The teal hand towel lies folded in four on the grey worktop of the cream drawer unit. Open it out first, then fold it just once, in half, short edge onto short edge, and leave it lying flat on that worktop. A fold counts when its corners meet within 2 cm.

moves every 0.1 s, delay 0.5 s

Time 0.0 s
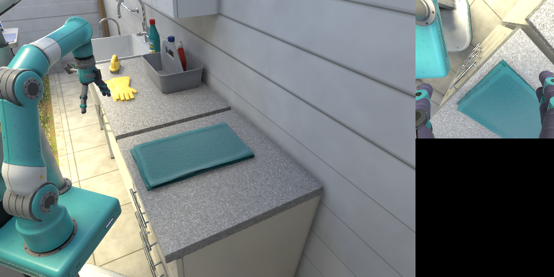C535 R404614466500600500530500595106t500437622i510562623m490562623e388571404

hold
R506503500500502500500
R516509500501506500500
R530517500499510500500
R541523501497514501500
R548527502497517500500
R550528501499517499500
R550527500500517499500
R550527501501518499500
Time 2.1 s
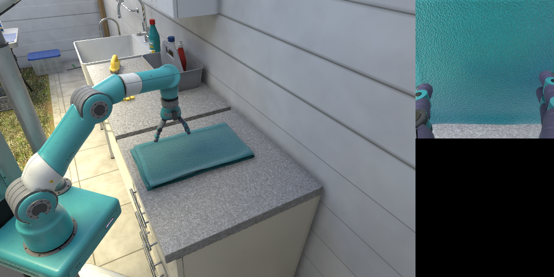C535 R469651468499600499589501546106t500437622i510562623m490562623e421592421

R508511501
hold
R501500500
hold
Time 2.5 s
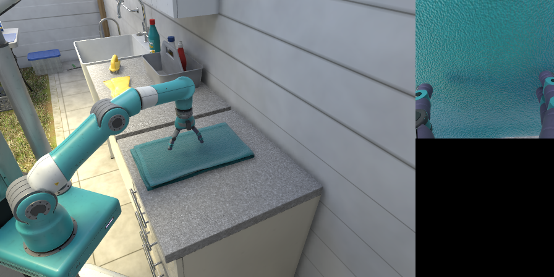C535 R480661469500600500590500544106t500437622i510562623m490562623e430604425

hold
R500501500
R500504500
R500506500
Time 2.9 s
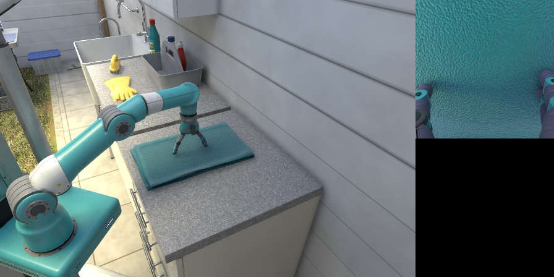C535 R483665469500600500590500544106t500437622i510562623m490562623e433610426

R500506500
R500505500
R499505500
R500506500
R500506500
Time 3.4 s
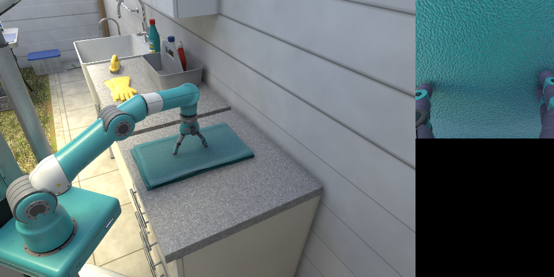C535 R483666469500600500590500544106t500437622i510562623m490562623e433610426

R500507500
R500508500
R500499500
hold
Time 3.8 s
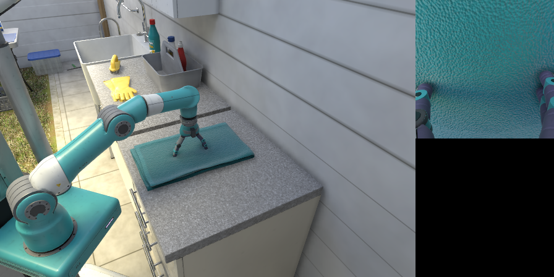C535 R483668469500600500590500544106t500437622i510563623m490563623e433610426

hold
hold
hold
hold
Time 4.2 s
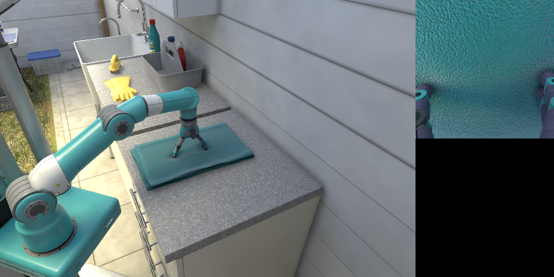C535 R483669469501600500590499544106t500436622i510563623m490563623e433610426

R500502499500496500500
R500503497500490500500
R500502493500484501500
R500502489500479501500
R500502487500476500500i500498501
R500502487499476500500
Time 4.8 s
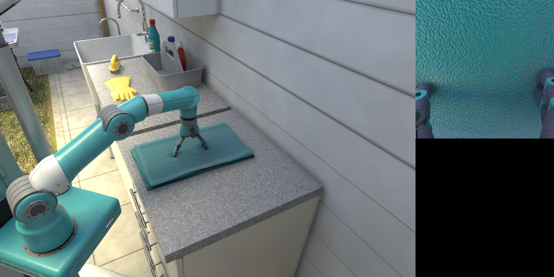C535 R483669469501600500590499544106t500436622i510563623m490563623e433610426

R500502488499476500500i500497501
R501502488499475500500
R501502487500475501500i500496502m500499501
R501502486500476501500
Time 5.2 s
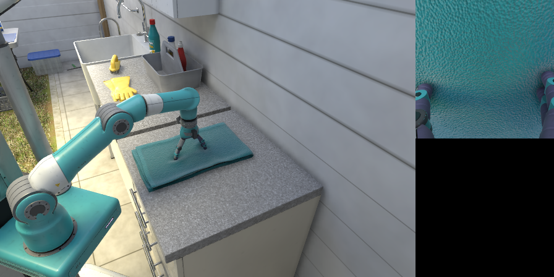C535 R483669467500600500579500561106t500436622i510564622m490563623e433607424

R500502487500476500500
R500502487499475500500t500499500i500496502m500499500
R501502487499475500500i500496501
R501502487499476500500
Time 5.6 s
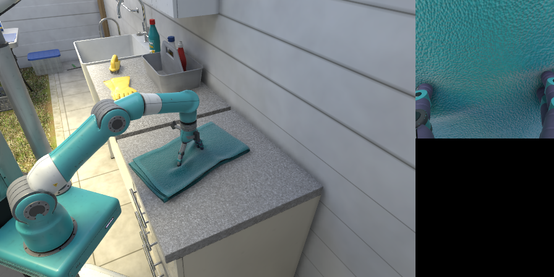C535 R483669462501600500554500584106t500437622i510564622m490563623e432603421

R500502487499476500500i500496501
R500502487499476500500
R501502487500475501500
R501502487500475501500t500500499
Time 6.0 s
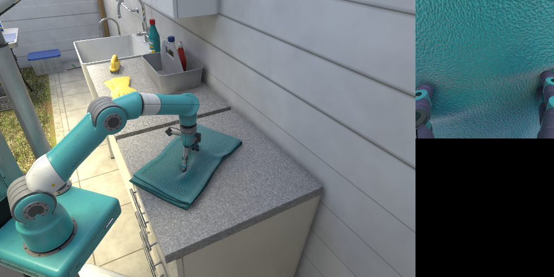C535 R483669457501600500523500597106t500437622i510564623m490563624e431599418

R501502487499476500500
R500502487499476500500
R500502487499475500500
R501502487500476500500
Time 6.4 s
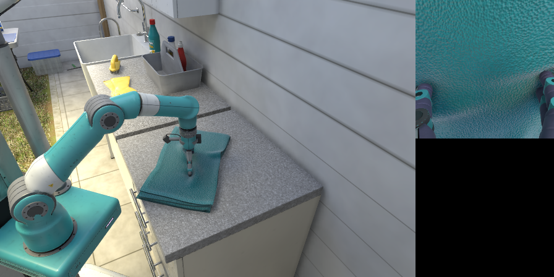C535 R483669452501600500490500599106t500436622i510563623m490562623e430596415

R501502490500480500500t500499500
R500502492499485500500
hold
hold
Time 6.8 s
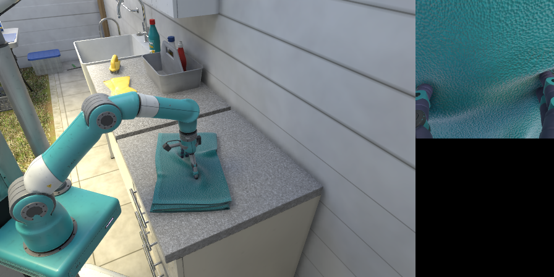C535 R483669447500600500457500590106t500437622i510562623m490562623e430594412

Rm500501499
R501502499500499500500
Rm500501500
hold
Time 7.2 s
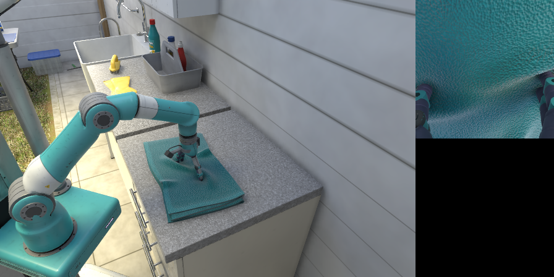C535 R484669443500600500435500576106t500436622i510562623m490562623e430592410

R500502499
R499502494
R498502488499500500500
R496502480499501500500
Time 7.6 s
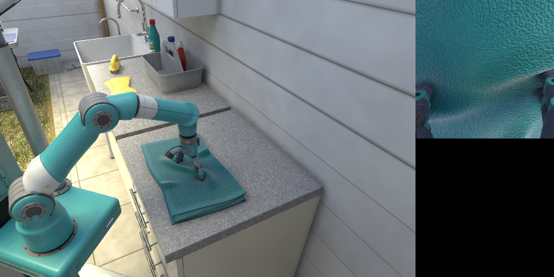C535 R484669442501600500432500574106t500436622i510563623m490563623e430592410

R494502475500502500500
R491502473500502500500t500500501i500497502
R487502475499503500500m500499501
R483502478499503500500
R480502481499503500500m500498500
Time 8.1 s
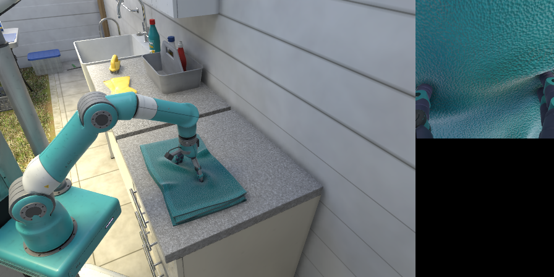C535 R483669440501600500432500574106t500436622i510563623m490563623e429591409

R481502486499503501500i500497501m500498500
R485502490t500501500
R492502494499501500500
Rt500501499i500499500
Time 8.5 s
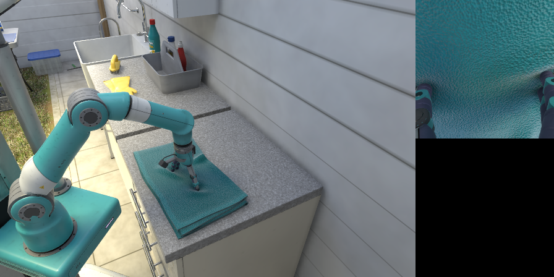C535 R480669430501600500435500576106t500436623i510563623m490564623e426586403

hold
hold
R500490500501501501500t500502500i500499500
R500478497502502501500t500506501i500496500m500495501
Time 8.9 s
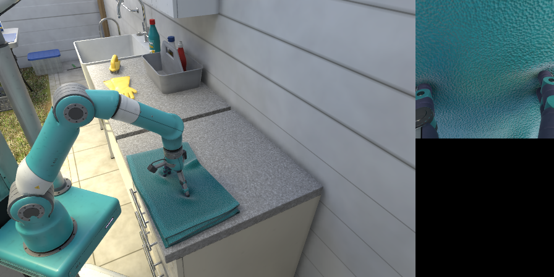C535 R473669425501600500438500578106t500436623i510561624m490562623e420581400

R500470483502503502500t500514501i500489500m500487500
R501469468503505502500t500513501i500489500
R502478454504505503500t500510500i500490499m500490499
R503490445504505503500t500507499i500491499m500489499
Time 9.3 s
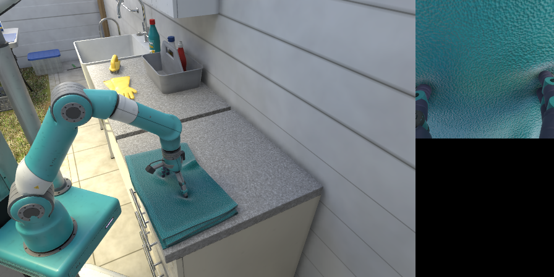C535 R472669424501600500438501579106t500435621i510562624m490563623e420580399

R505497442503505503500t500505500i500490500m500488500
R507499441503505503500t500505500i500489500m500488500
R508500441503505503500t500506500i500488500m500487500
R509501443503505503500t500507500i500489500m500488500
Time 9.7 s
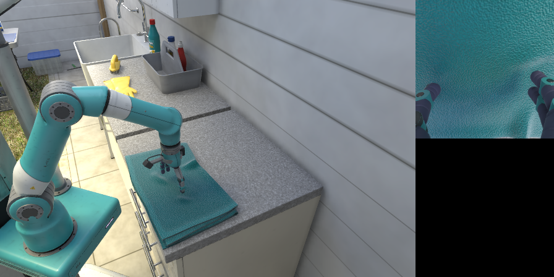C535 R472658417499600504442496582090t500448623i510552624m490551624e416577394

R507502454502504502500t500508500i500490500m500495500
R505502466501503502500t500509500i500495500m500495500
R503501482t500509500i500496500
R501500494500501500500t500505500
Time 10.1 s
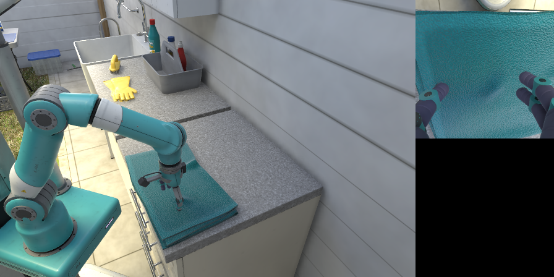C535 R474655394495599510449489585070t500455622i510540623m490539623e416576384

Rt500510498i500490498m500491498
Rt500503500i500499500m500499500
R500501500t500508499i500495499m500495500
R501507501t500500501i500504501m500504501
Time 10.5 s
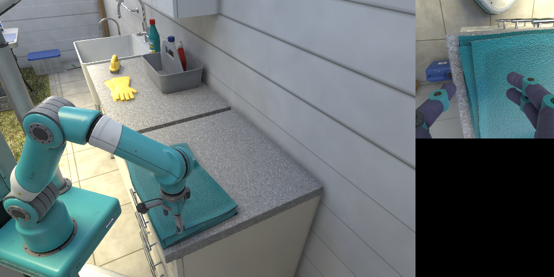C535 R477655374492599514454483587051t500464622i510529623m490529623e420578376

R501514501i500503500
R500520501
R500522501
R499520502t500499500
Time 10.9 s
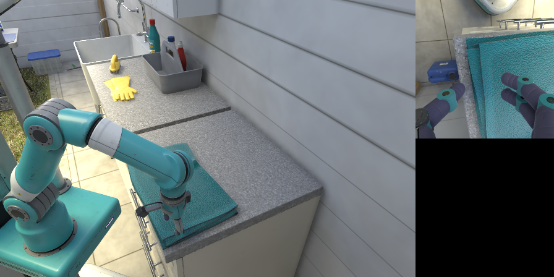C535 R477655373492599515455483588036t500473622i510523623m490523622e420579375

R499516503
R497510507
R495504511
R493500513
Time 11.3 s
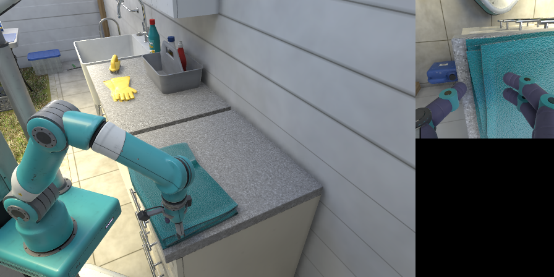C535 R478661373492599514455483588038t500473622i510526623m490526623e422580375

R493499513
R494499511
R496500508
hold
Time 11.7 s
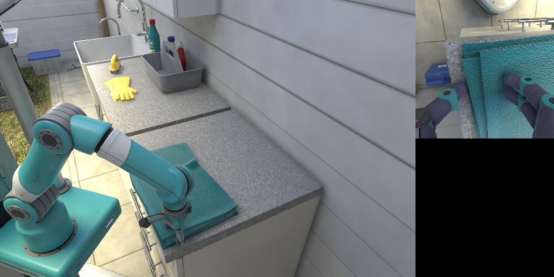C535 R477668375492599515455483588040t500473623i510527623m490527623e424581375

hold
Rt500505500i500496500m500496500
Rt500506500i500495500m500495500
Rm500495500
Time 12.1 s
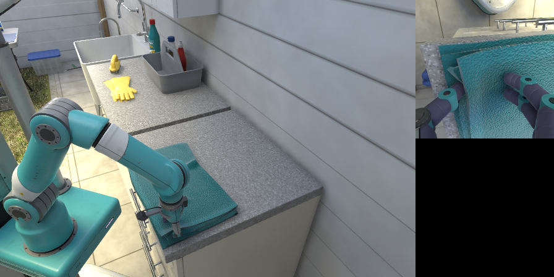C535 R474667380492599514455484588040t500472623i510527623m490527623e422579378

Rt500506500i500495500m500495500
Rt500506500i500495500m500495500
Rt500506500m500495500
Rt500506500i500495500m500495500
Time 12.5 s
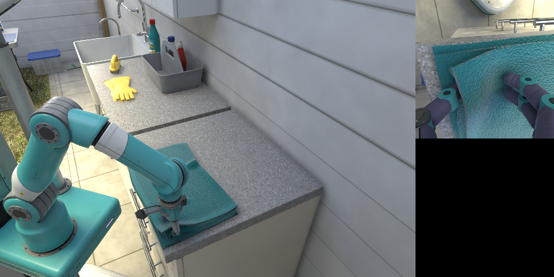C535 R474668381492599514455484588039t500473623i510526623m490526623e421579378

Rt500506500i500495500m500495500
Rt500506500i500495500m500495500
Rt500506500i500495500m500495500
Rt500506500i500495500m500494500
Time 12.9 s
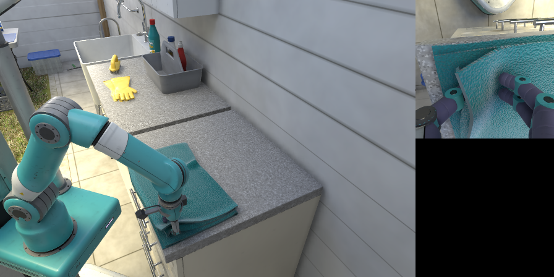C535 R474668381492599515455483588025t500481623i510520623m490520623e421579378

Rt500506500i500495500m500494500
Rt500507499i500494499m500494499
R500500500t500508499i500493499m500493499
Rt500503499i500493499m500492499
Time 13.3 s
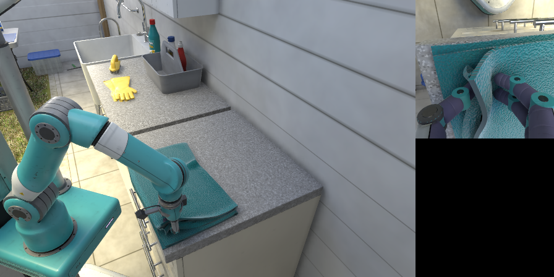C535 R474668381492599515455483588014t500487623i510516623m490515623e421579378

Ri500493499m500494499
Rt500515493i500489496m500488495
Rt500527485i500481491m500480490
Rt500534477i500475486m500474485
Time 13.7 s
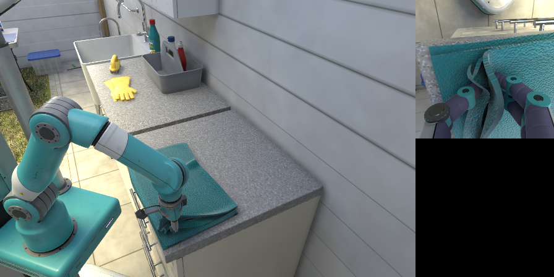C535 R474668381492599515455483588006t500492624i510513624m490512624e421579378

Rt500532477
Rm500475486
hold
hold
R506491505497500498500
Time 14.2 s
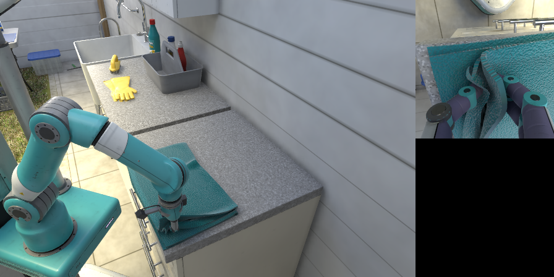C535 R474667381492599515455483588003t500493624i510511624m490510624e421579378

R512482512493500496500
R520475523490500495500
R526473533489500495500
R528479542493500496500
R527488548
R526494550
R525496551
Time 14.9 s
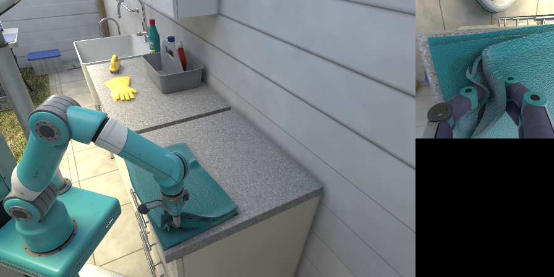C535 R476664383495599510454489588001t500494623i510510624m490509624e420578380

R523497552
R521498552501500499500
R520498553502500495500
R518498554504500491500
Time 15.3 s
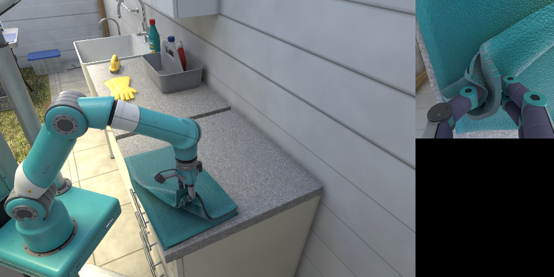C535 R487655399500600500454500589001t500494623i510510624m490509624e425581389

R515499554507500487500
R513500554509500485500
R509499555510500485500
R506499556511499486500
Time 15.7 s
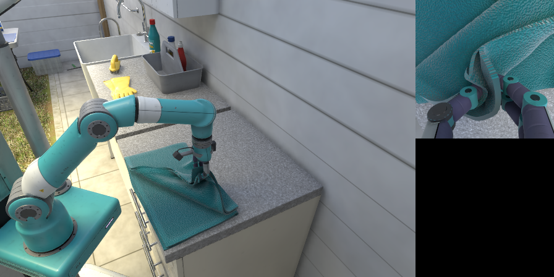C535 R497654421500600500454500589001t500494623i510510624m490509624e435592400

R502500556511499487500
R499500555512499489500
R495499556512499490500
R491499555512499491500
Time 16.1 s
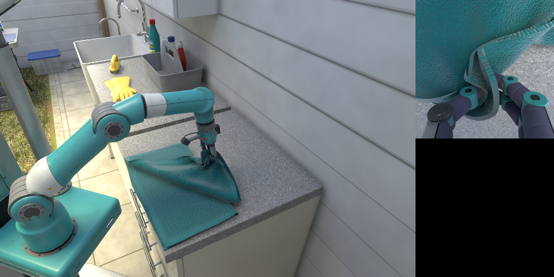C535 R503654444516598507455501589001t500494623i510510624m490509624e436599410

R487500555512499493500
R483500553513499494500
R480500552513498495500
R476500550512498496500
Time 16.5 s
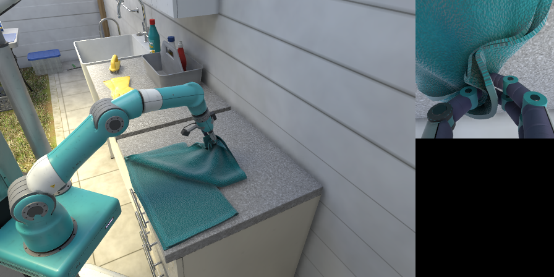C535 R504654468532592522453495588001t500494623i510510624m490509624e433600417

R472500549511498498500
R469499547511497499500
R465499544511497500500
R463500541510497501500
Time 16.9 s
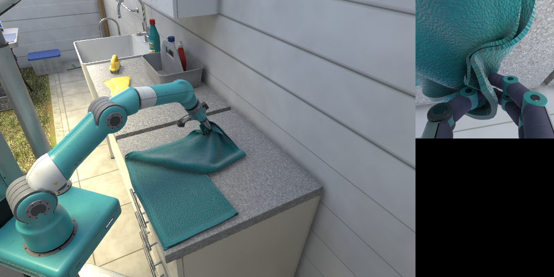C535 R499654492541584537451486586001t500494623i510510624m490509624e428603425

R460500539508497503500
R458500536507497504500t500530478
R455500533507497504500
R452500530506497505500
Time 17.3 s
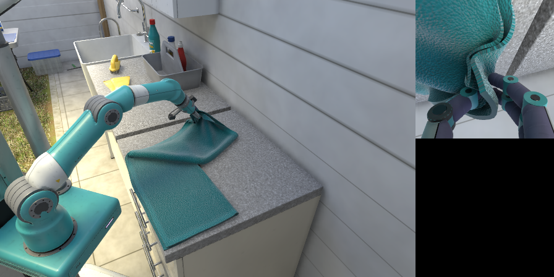C535 R487653513542575551448474581001t500494623i510510624m490510624e423605432

R450500526504497506500
R449500523503497507500
R448501520502497507500
R447501517501496507500
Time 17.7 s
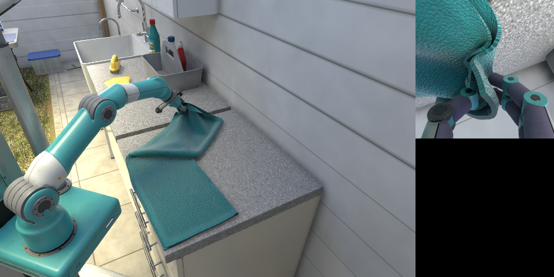C535 R470653529537570561446463575001t500495623i510510624m490510624e416607438

R446502514500496508500
R445504511499496510500
R445506508498496511500
R445507504497496512500
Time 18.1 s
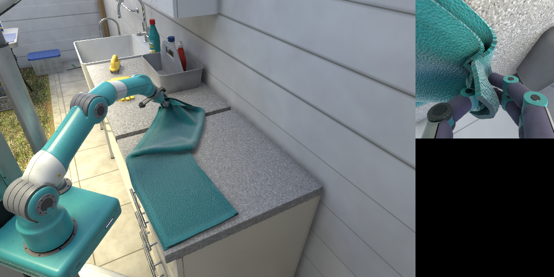C535 R452654539530568567446455571001t500495623i510510624m490510624e408607442

R446508501496496512500
R447510500495495512500
R448513498494495512500
R449515497494496511500
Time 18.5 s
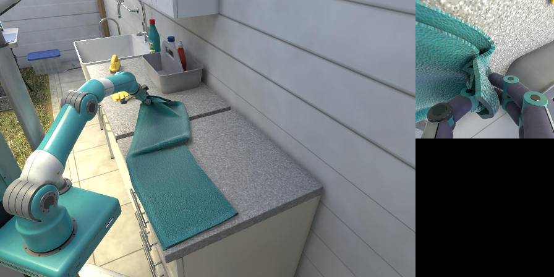C535 R426655547518571568449447568001t500495623i510510624m490510624e399606445

R459515497495497508500
R471512497496498506500
R485507498
hold
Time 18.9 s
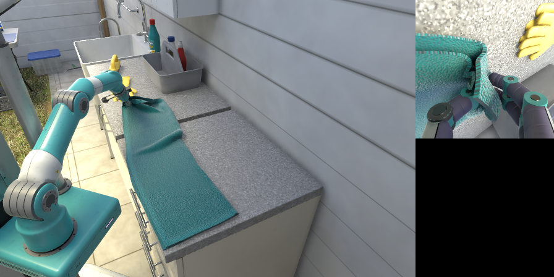C535 R403658547501576564454443568001t500495623i510510624m490510624e392607446

hold
hold
R501500500500500501500
hold
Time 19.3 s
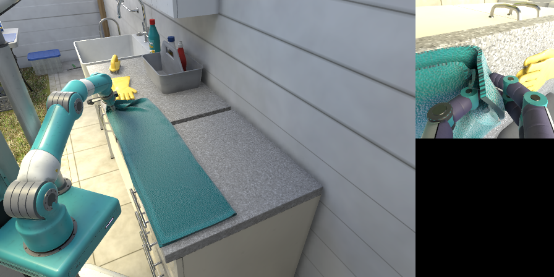C535 R385664546489581558458443571001t500495623i510510624m490510624e387609448

R500500500
hold
Rt500522485i500482490m500481490
Rt500501496i500499497m500498497
Rt500481500i500513499m500513499
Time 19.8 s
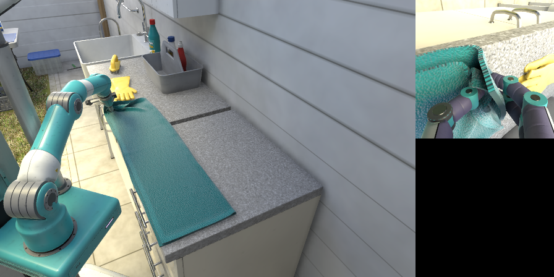C535 R384665546488581558458443571001t500495623i510510624m490510624e387609448

Rt500477500i500517500m500517499
Rt500477500i500517500m500517499
Rt500489500i500509500m500509500
Rt500497500i500503500m500503500
R500499500
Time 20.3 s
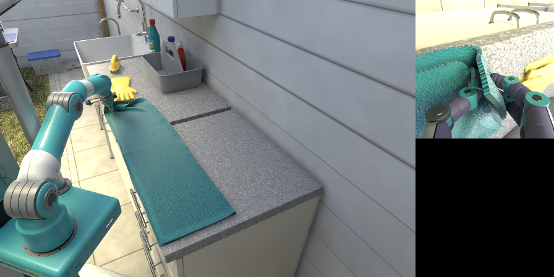C535 R384665546488581558458443571004t500493622i510511623m490511623e387609448

R499490503503500499500t500504500i500497500m500497500
R499478506506501498500t500501500i500499500m500499500
R502465501506502498500
R507456493504503497500
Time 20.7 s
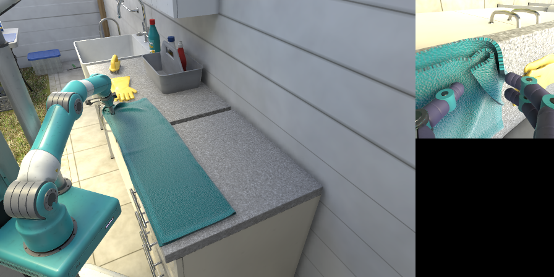C535 R384665546488581558458443571043t500471622i510528623m490528623e387609448

R517463476495505497500
R526479460484507498500
R530491450477509499500
R531495446475510499500
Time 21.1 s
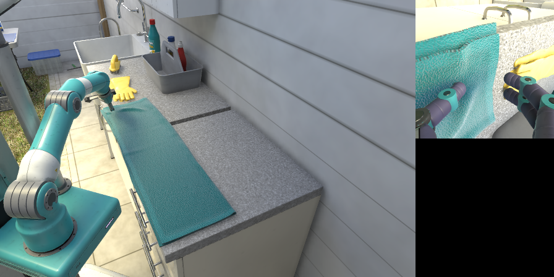C535 R384659547490578562458440568039t500473622i510526623m490526623e386607447

R528499444475516502500
R527503444475523504500
R525506443477530505500
R524508443480535505500
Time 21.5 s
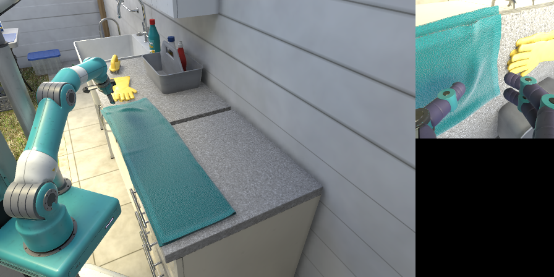C535 R392646536497585553462450578040t500472622i510527623m490527623e387597441

R523510441488537503500
R523511441496538500500
R522511440501538498500
R521511440503538498500
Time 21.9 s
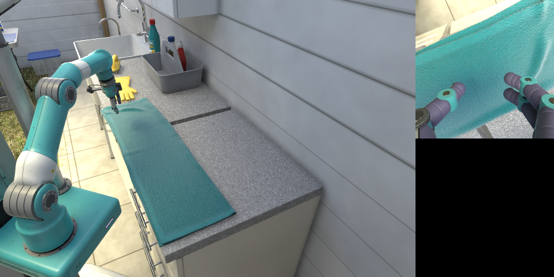C535 R404647512503598522487479597040t500472622i510527623m490527623e391592436

R522511440503537498500
R522510441504537498500
R518509450504531499500
R513507462503524499500
